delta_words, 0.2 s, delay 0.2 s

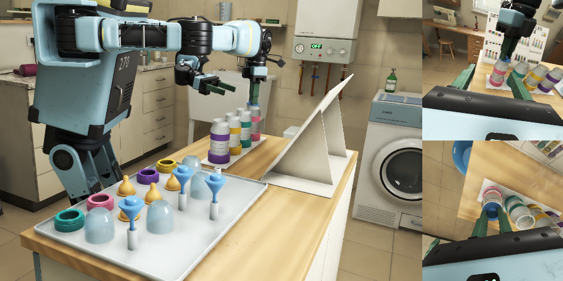R 160 265 1309, -1 100 0, 15 0 -99, 22. L 72 254 1417, 84 18 -51, -52 1 -85, 74. Base. Camera 416, 1 31 95, 100 -5 0

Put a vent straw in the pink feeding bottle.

R down 2 away 1 tipaway 0 open 16 L right 0 B500500500
